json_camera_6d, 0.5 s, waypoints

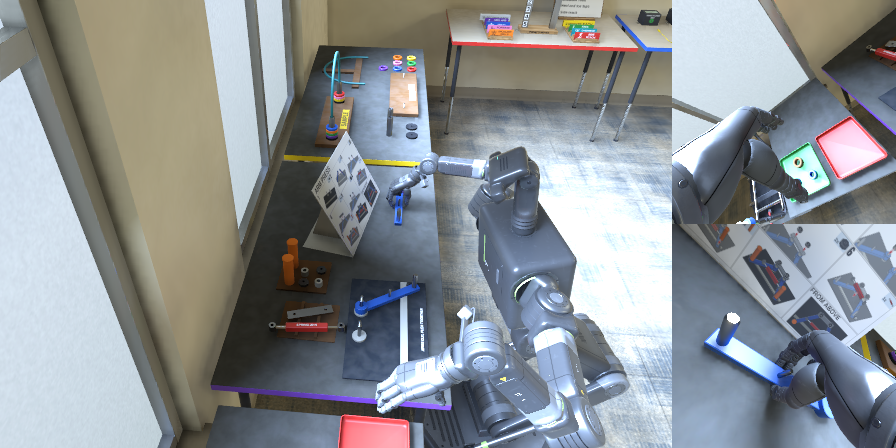R 250 -77 2143, 0 77 63, -99 -8 9, 25, tips 15 24 125, 24 64 126, 7 64 126, -10 40 66, -21 40 59. L 151 347 1062, -1 77 63, 99 7 -8, 96, tips 15 12 123, 21 -106 124, 4 -106 125, -13 -107 122, -28 -104 102. Base. Camera 1313, 0 -77 -63
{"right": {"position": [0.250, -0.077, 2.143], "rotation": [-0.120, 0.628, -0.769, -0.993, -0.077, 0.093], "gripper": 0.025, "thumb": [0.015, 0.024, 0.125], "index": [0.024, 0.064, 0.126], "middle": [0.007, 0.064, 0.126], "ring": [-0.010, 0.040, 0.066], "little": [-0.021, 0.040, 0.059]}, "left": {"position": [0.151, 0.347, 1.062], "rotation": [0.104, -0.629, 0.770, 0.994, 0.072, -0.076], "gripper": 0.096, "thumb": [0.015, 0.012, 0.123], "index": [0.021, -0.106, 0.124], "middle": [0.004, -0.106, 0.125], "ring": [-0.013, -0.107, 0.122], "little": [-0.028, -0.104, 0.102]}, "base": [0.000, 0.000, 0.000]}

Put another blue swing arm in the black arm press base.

{"right": {"position": [0.247, -0.091, 2.126], "rotation": [-0.112, 0.627, -0.771, -0.994, -0.070, 0.088], "gripper": 0.008, "thumb": [0.018, 0.058, 0.113], "index": [0.022, 0.047, 0.120], "middle": [0.005, 0.048, 0.119], "ring": [-0.010, 0.040, 0.060], "little": [-0.020, 0.041, 0.055]}, "left": {"position": [0.150, 0.345, 1.063], "rotation": [0.104, -0.629, 0.771, 0.995, 0.072, -0.076], "gripper": 0.096, "thumb": [0.015, 0.012, 0.123], "index": [0.021, -0.106, 0.124], "middle": [0.004, -0.106, 0.125], "ring": [-0.013, -0.107, 0.122], "little": [-0.028, -0.104, 0.102]}, "base": [0.000, 0.000, 0.000]}
